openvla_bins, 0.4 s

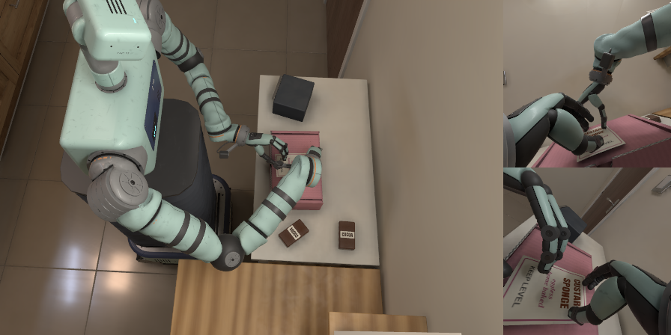R 174 -11 1264, -1 36 93, 49 -81 32, 41, tips 14 12 104, 18 64 105, 4 67 105. L 82 -25 1244, 62 70 36, -76 39 52, 25, tips 13 -18 104, 17 -56 105, 3 -56 105. Base. Camera 1250, 1 -38 -92

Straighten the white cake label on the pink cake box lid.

128 128 128 128 128 128 176 127 120 128 128 133 127 128 132 129 128 128 128 128 128 128 71 128 128 128 128 128 128 128 128 128 128 128 128
